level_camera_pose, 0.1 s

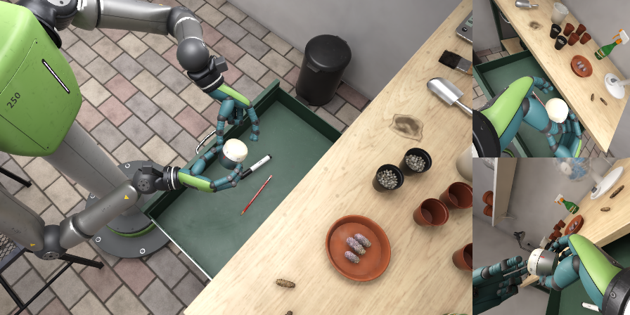R -28 821 335, 76 -9 65, 65 0 -76, 55, tips 16 11 124, 21 80 125, 4 81 126, -13 73 122, -28 75 109. L -6 774 373, 1 56 -83, -86 -42 -29, 81, tips 15 1 124, 24 -95 125, 6 -95 125, -10 -40 66, -21 -39 59. Camera 1124, -1 92 38, 100 1 0
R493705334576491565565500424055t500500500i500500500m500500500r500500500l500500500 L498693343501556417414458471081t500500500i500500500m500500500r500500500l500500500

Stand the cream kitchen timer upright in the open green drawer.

R493705334576491565565500424040t502537492i499479497m500486496r500498500 L499694345497551414415453475082t500500499
